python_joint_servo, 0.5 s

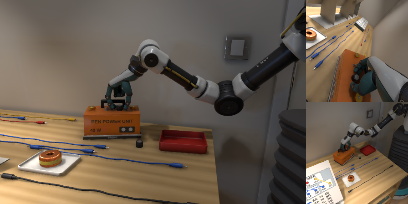R joints 28 34 98 20 -87 24, 538 -451 927, 0 0 -100, 92 -39 0, 32, tips 15 23 124, 24 70 125, 7 70 125, -10 40 66, -22 39 60. Torso joints 322. Base. Camera 539 359 1138, -15 -96 -23, -99 15 3
arm.servo_j([0.481, 0.594, 1.708, 0.343, -1.524, 0.417])
arm.gripper.move(0.032)
arm.move_thumb(0.015, 0.023, 0.124)
arm.move_index(0.024, 0.070, 0.125)
arm.move_middle(0.007, 0.070, 0.125)
arm.move_ring(-0.010, 0.040, 0.066)
arm.move_little(-0.022, 0.039, 0.060)
torso.move(0.322)
base.move(0.000, 0.000, 0.000)

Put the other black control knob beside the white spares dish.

arm.gripper.move(0.003)
arm.move_thumb(0.016, 0.038, 0.122)
arm.move_index(0.023, 0.057, 0.124)
arm.move_middle(0.006, 0.059, 0.124)
arm.move_ring(-0.010, 0.040, 0.065)
arm.move_little(-0.021, 0.039, 0.059)
